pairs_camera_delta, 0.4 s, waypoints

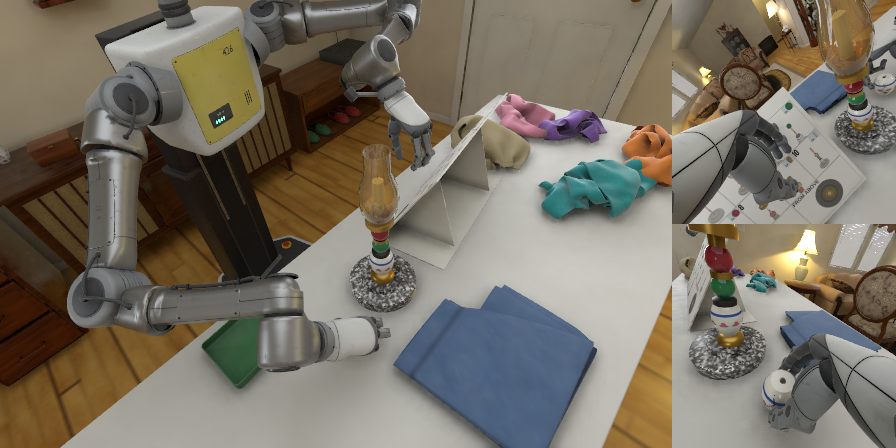R 44 225 715, 9 35 93, 99 -13 -5, 50, tips 13 16 134, 25 83 135, 7 83 135, -11 44 71. L 171 -155 821, 13 70 70, -66 -47 59, 38, tips 14 -24 134, 26 -77 135, 7 -78 135, -11 -44 71. Camera 1492, -12 -70 -70

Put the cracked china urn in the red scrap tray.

R: position x=+0 y=+0 z=+0 grip=-17 thumb thumb_x=+1 thumb_y=+18 thumb_z=-2 index index_x=-1 index_y=-10 index_z=-1 middle middle_x=+0 middle_y=-10 middle_z=-2 ring ring_x=+0 ring_y=+0 ring_z=-6 | L: position x=+0 y=+0 z=+0 grip=+1 thumb thumb_x=+0 thumb_y=+0 thumb_z=+0 index index_x=+0 index_y=+1 index_z=+0 middle middle_x=+0 middle_y=+1 middle_z=+0 ring ring_x=+0 ring_y=+0 ring_z=+0
